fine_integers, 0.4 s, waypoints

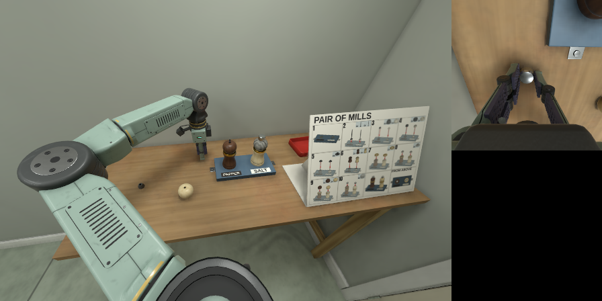R 744 12 886, 1 0 -100, -100 1 -1, 24. Base. Head -9 41. Camera 238 -13 1340, 74 -12 -66, -16 -99 0
74380,1164,88645,-22095,22266,-40,2430,0,0,0,-1599,7213

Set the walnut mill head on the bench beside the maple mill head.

74349,1176,88062,-22103,22281,2,4090,-12,0,0,-1586,7204
